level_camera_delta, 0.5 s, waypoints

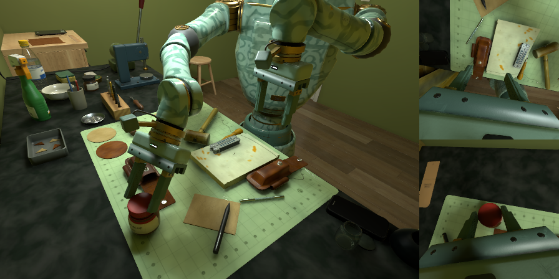R -120 345 300, -33 78 -53, -85 0 53, 52. L 153 237 470, -1 100 0, -57 0 82, 72. Camera 421, 2 56 83, 100 -3 0

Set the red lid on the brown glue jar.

R500503500500500500536 L500500499501499500500
